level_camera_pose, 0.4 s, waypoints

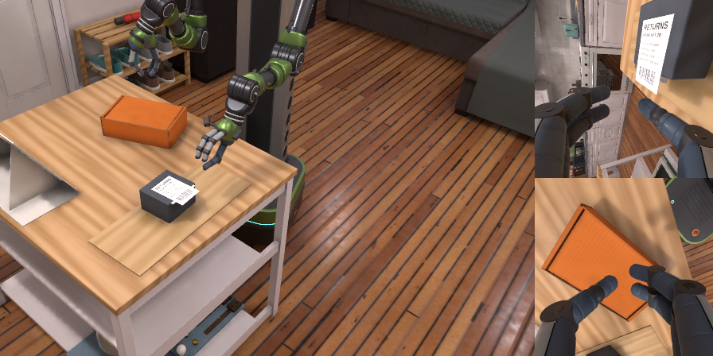R -364 849 1597, 0 100 0, 86 0 51, 13, tips 0 -15 146, 12 14 147, -12 14 147. L -123 893 1170, -50 37 -78, 20 93 31, 30, tips 0 24 146, 12 -23 147, -12 -23 147. Base. Camera 1051, 4 63 78, 100 -6 0
R409712649500600500586500551013t500500500i500500500m500500500 L469723542450537422520593531030t500500500i500500500m500500500 B500500500

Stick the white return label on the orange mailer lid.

Rt500499500 L468736540448524418513597520030t500501500
